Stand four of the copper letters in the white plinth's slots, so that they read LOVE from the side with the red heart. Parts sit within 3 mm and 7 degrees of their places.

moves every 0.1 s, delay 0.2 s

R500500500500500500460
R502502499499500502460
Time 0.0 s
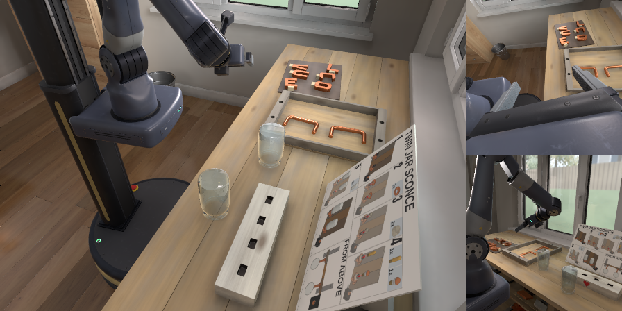C542 R497600460520555581598489483110e437514455

R505504498497499504460
R510508497494498507460
R515512496491497511460
R518514496489497513460
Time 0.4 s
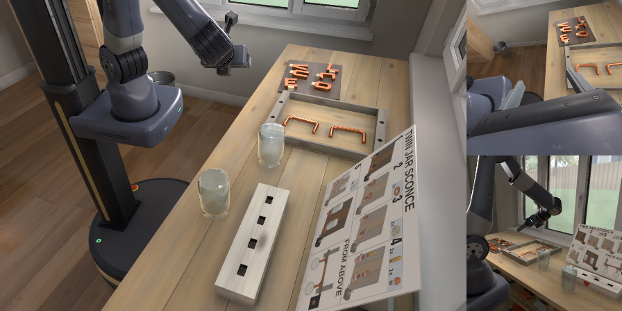C542 R500602459515559579599495485078e439515454

R518515495489497513466
R517515495488498513500
R517514495488498513500
R517514495487497512500
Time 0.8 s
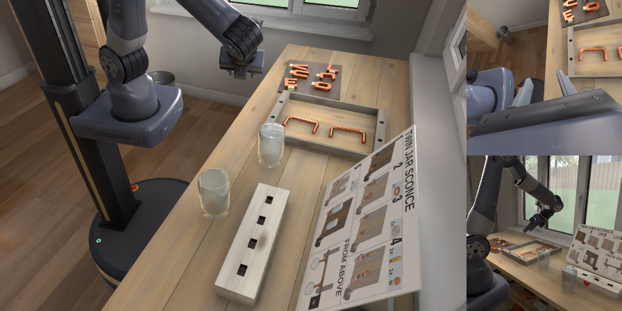C542 R507609457498573569599513489042e449518453

R517514495487497511500
R516513496487498511500
R516513496486499511500
R515513495485498510500
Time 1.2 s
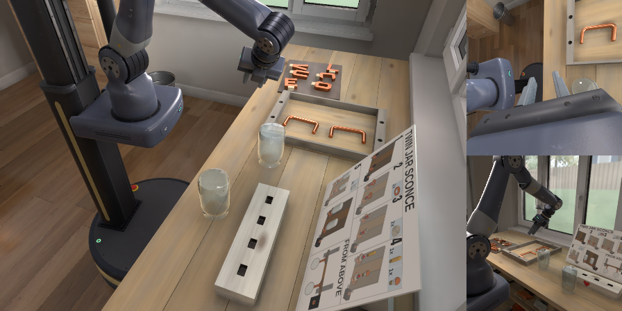C542 R515615455481582553595529490035e459523453

R515513495485498509500
R515512496485498509500
R514511496485498509500
R511509497488498506500
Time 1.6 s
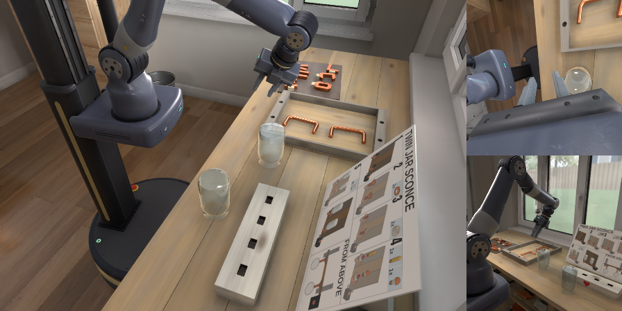C542 R521621453466588534590540485035e470529455

R507506497491499504500
R503503498495500502500
hold
hold
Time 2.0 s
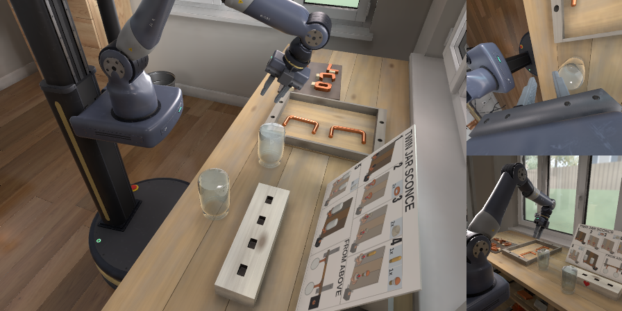C542 R525624452459589520587545480035e476533457

R499500500500500500500
hold
B500502500
B501506500
R499499500 B501513500
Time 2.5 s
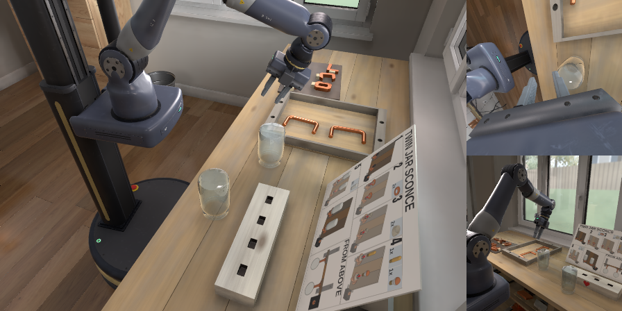C542 R525624452459589520587545480035e476533458

B502520500
B503526500
B503532500
B503537500
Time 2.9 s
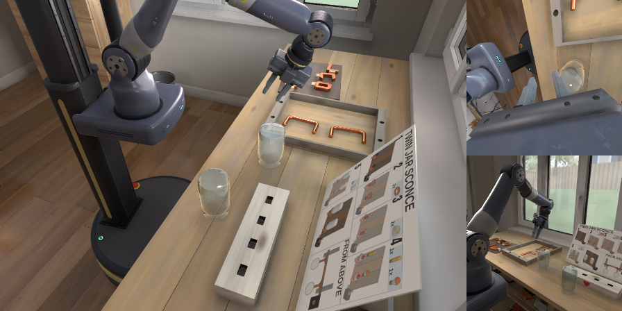C542 R528624458459589520587545480035e479533465

B504543500
B505548500
B506553499
B506558499
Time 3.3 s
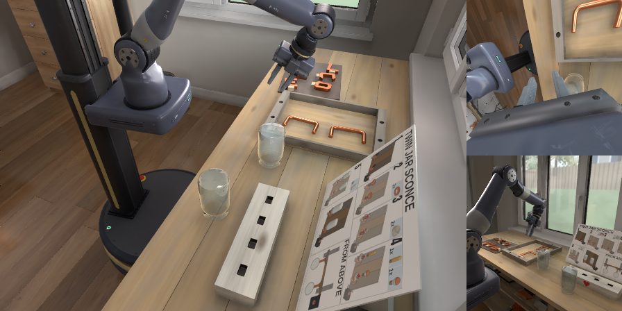C542 R533624474459589520587545480035e485533482

B506561500
B506564500
B507567500
B507570500
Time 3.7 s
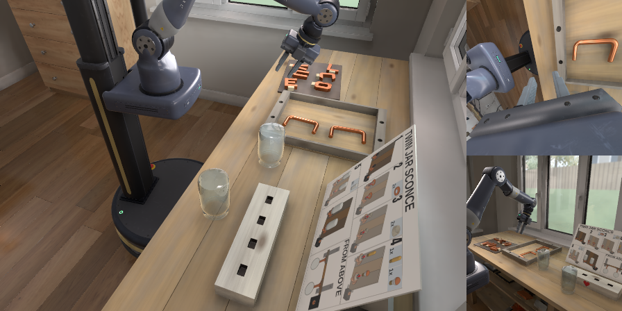C542 R542624498459589520587545480035e494533507

B507572500
B507572500
B507573500
B507574500
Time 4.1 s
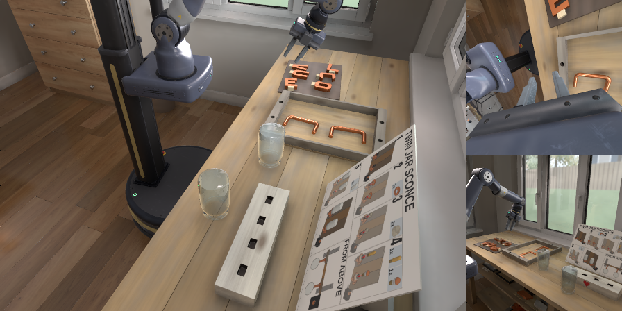C542 R553624527459589520587545480035e504533536

B507572500
B507571500
B507569499
B507567499
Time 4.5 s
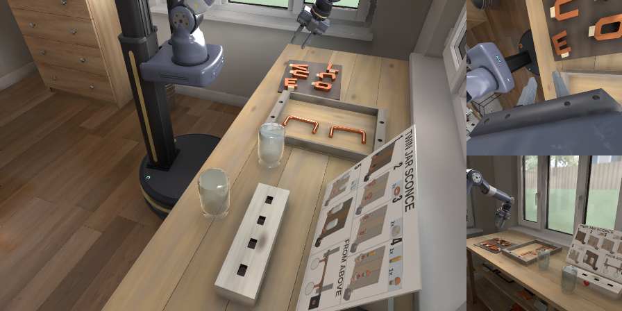C542 R563624556459589520587545480035e515533566

B507565500
B506562500
B506559500
B505553500
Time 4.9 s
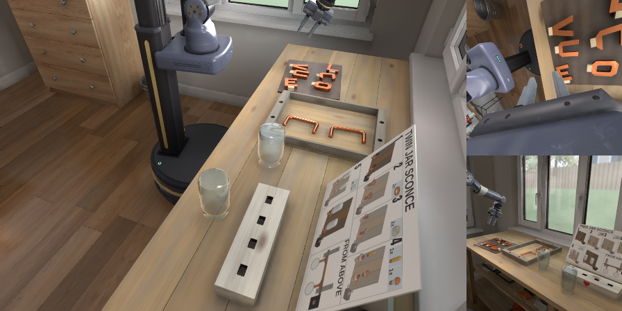C542 R573624583459589520587545480035e525533592

B505548500
B504543500
B504538500
B503532500
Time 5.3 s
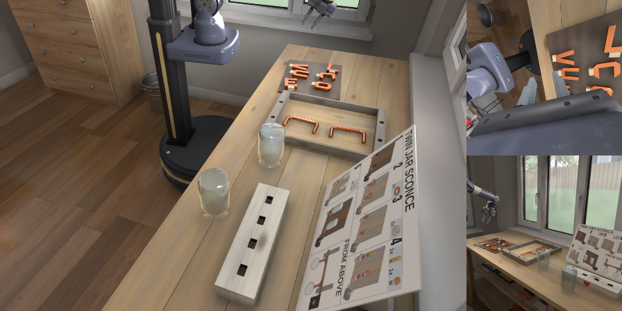C542 R581624605459589520587545480035e533533613

B503527500
B502521500
B501514500
B501507500
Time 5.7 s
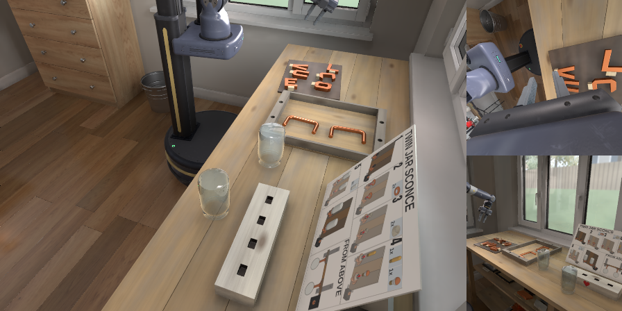C542 R586624617459589520587545480035e537533624

hold
hold
hold
hold
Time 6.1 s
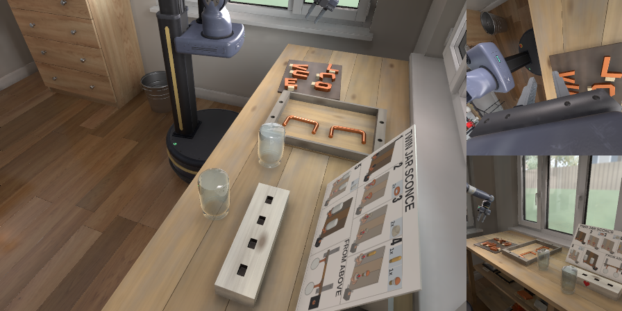C542 R587624620459589520587545480035e537533625

R501503498497500501500
R504508496492499502500
R508514495488498504500
R511518494484498504500
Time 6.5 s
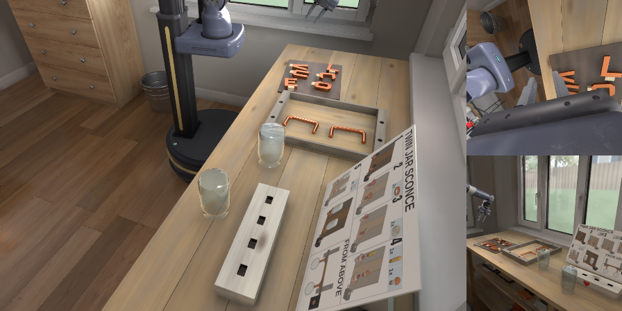C542 R587625619458589518587545479035e539535626

R513520493482498504500
R514520493482498502500
R515521492482498501500
R516521492481497499500
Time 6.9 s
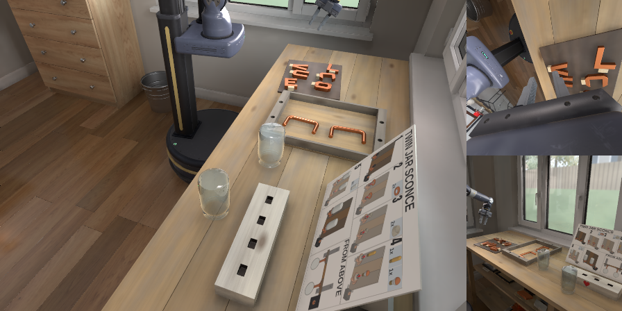C542 R593633616452588495585545471035e548542631

R518521493481497497500
R520521493482497495500
R521522492483497493500
R522523492483497492500
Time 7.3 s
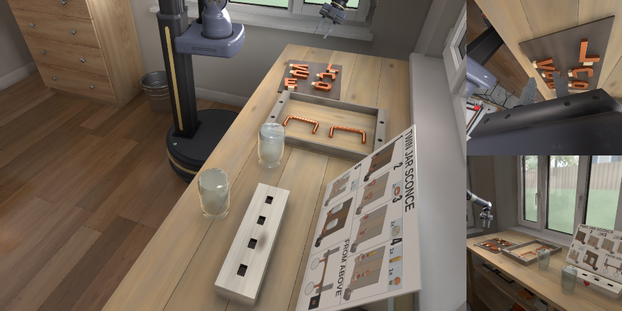C542 R600643613454583469586534463035e555551636

R523523493483497491500
R522523493484497491500
R519521493486497492500
R515518493489497493500
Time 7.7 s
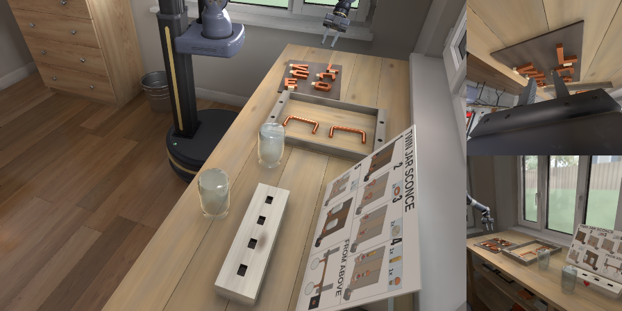C542 R610653610465577447591514460035e561562641

R509515493493498495500
R503512494496499498500
R500507496
hold
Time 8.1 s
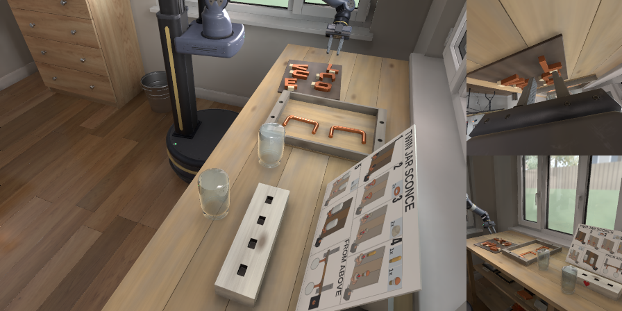C542 R616661607473571435593501462035e564569643

R499499499500500499500
hold
hold
hold
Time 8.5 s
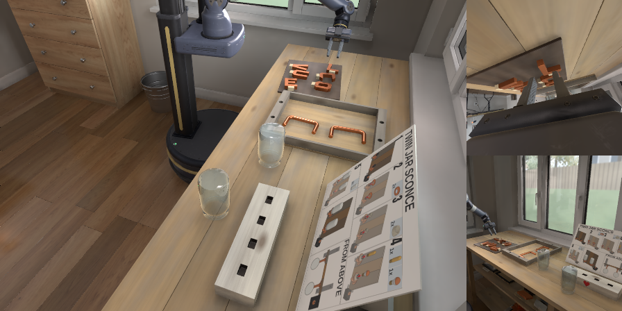C542 R616662606474571434593500462035e564569642

hold
hold
R498498499
hold
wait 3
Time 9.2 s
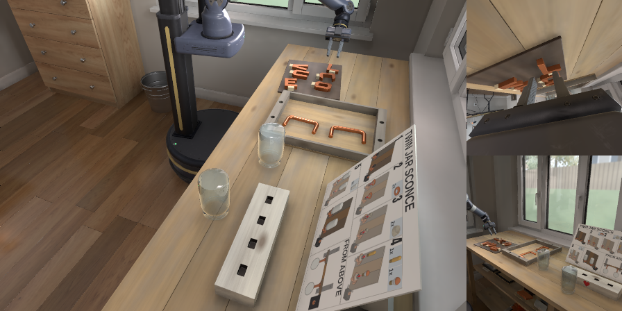C542 R616662606474571434593500462035e564568642

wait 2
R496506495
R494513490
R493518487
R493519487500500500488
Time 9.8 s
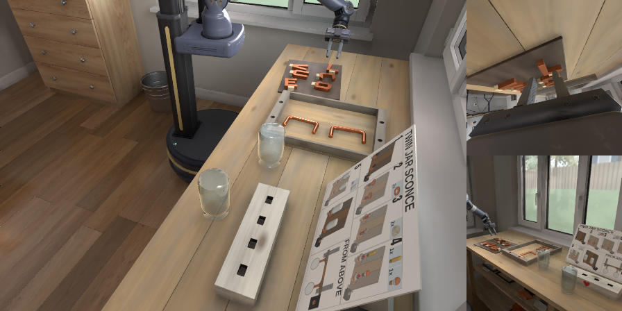C542 R615665604473571435593500462035e564570641

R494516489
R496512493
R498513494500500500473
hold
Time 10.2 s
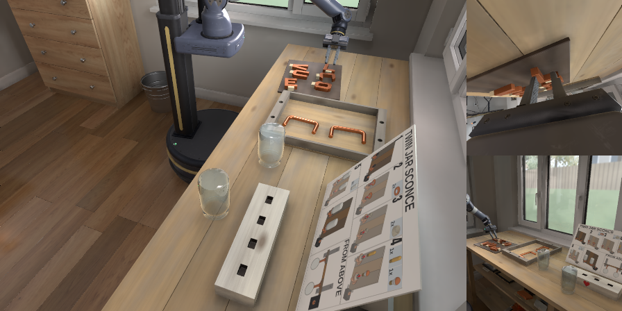C542 R613669600473570434593500462023e565572639

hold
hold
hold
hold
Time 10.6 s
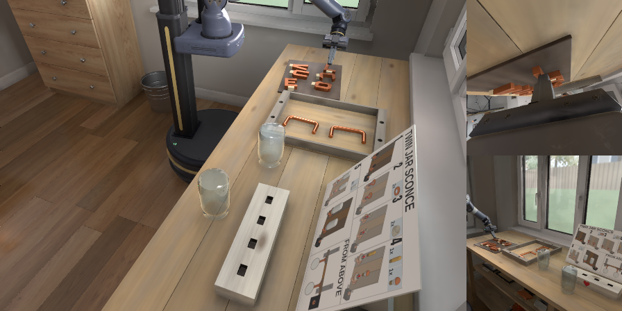C542 R612669600472569433592501462000e566572639

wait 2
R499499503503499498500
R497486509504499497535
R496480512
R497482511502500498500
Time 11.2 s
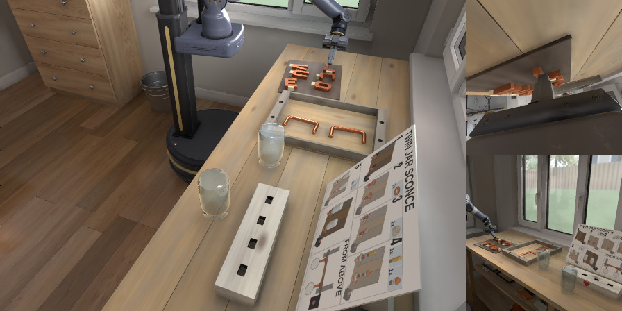C542 R612668601473570434593501462000e564569640

R498492506
hold
R499499500
hold
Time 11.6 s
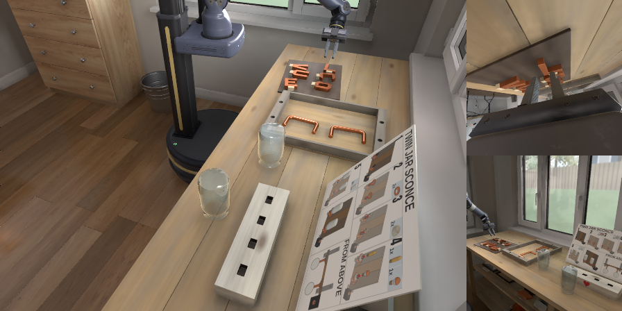C542 R611662605474572436593500462034e562564641

hold
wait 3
R498506496499500500500
R497512492
R496517489499500501500
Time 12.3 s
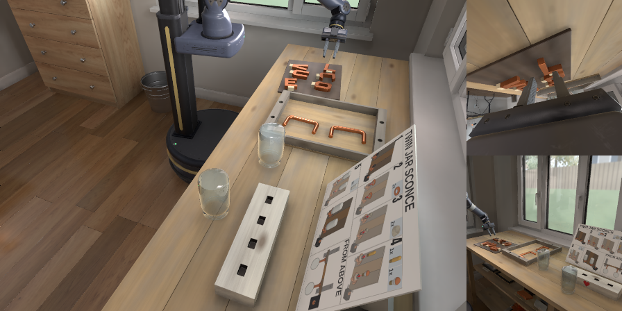C542 R611662605474572436593499462035e562565641

R495518489499500501488
R495515491
R496509494
R498504497
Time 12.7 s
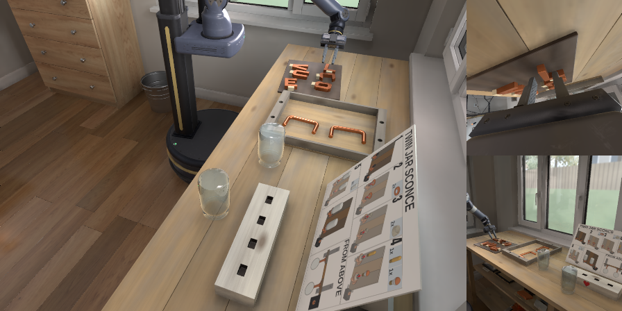C542 R610670601473571435593500462025e564569639

hold
hold
R499500500500500500477
hold
hold
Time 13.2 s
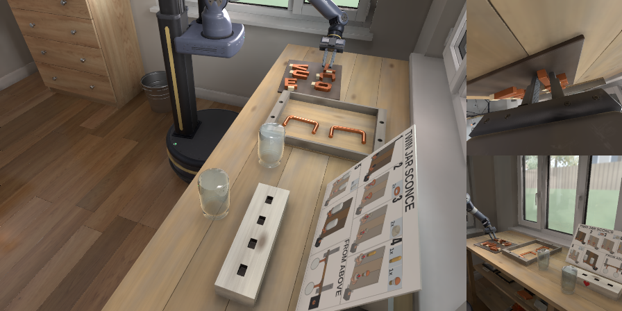C542 R609672600473571435593500462023e565570639

hold
hold
hold
R499489499
R499478498500501499500
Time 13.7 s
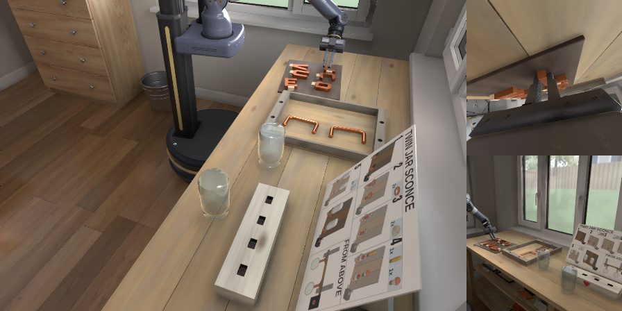C542 R609672600473571435593500462014e565570639

R501467493499504497500
R503463486499508494500
R504466478499512491500
R504473473498514489500
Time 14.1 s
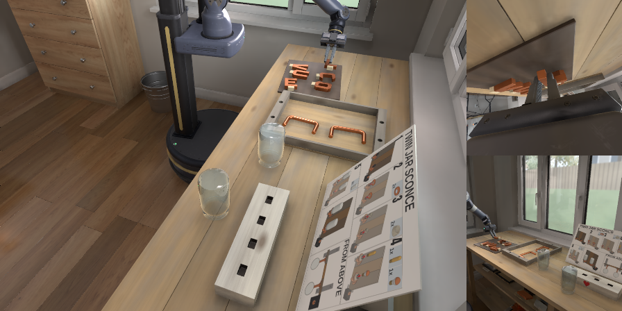C542 R610662598473571435591497459014e561563637

R504480470498515488500
R503485469498515488500
R503487465499514487500
R502489464499514487500
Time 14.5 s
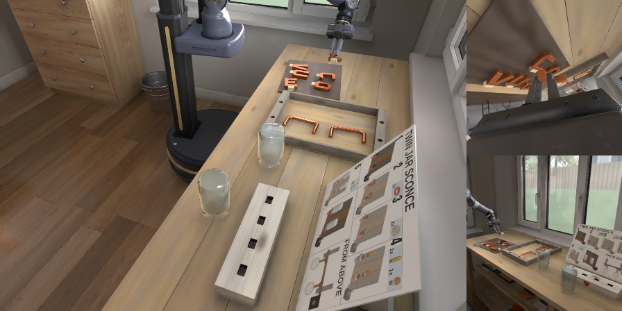C542 R612651586472574439578482441014e559559629

R501490462499514487500
R500491460499513487500
R499492457500512486500
R498492457501512485500
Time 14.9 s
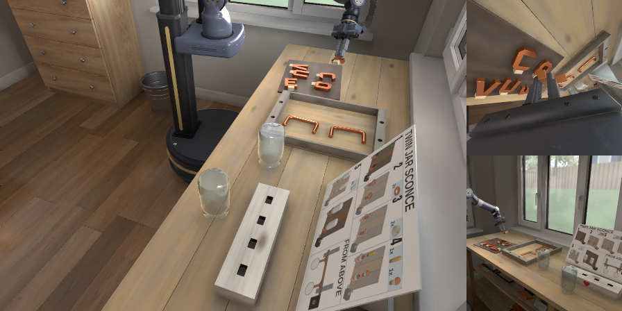C542 R613647570474579444559467426014e557558619

R496492457501511485500
R495491457501510485500
R494491457502510484500
R492492458502509484500
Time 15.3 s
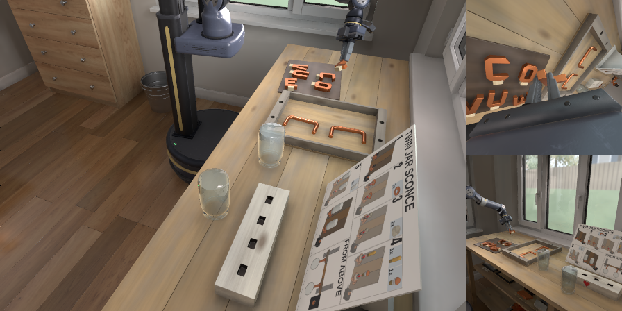C542 R612644552482584449537458417014e552556609

R492494468502506488500
R494496479501503491500
R497497491
hold
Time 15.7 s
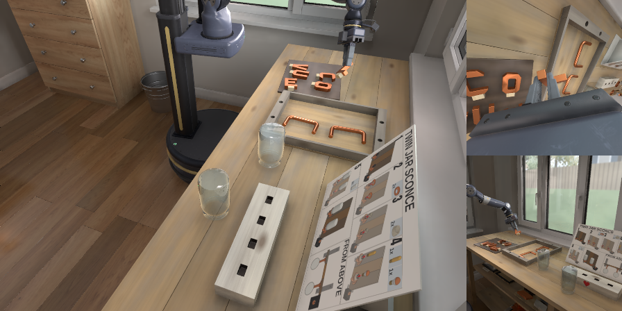C542 R609641536494588453518455413014e546553601

R499499501500500500500
hold
hold
B499495500
B498485500
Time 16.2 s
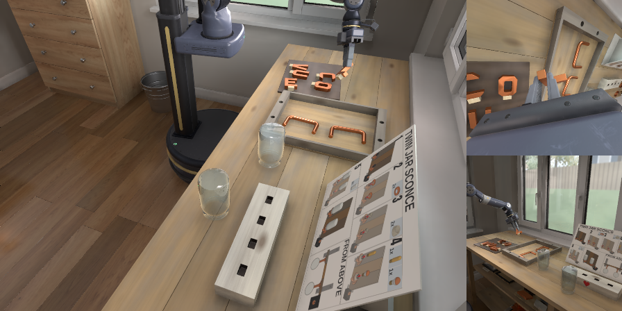C542 R609641535496588453516454413014e545553601

B496474500
B494465500
B492456500
B491448500
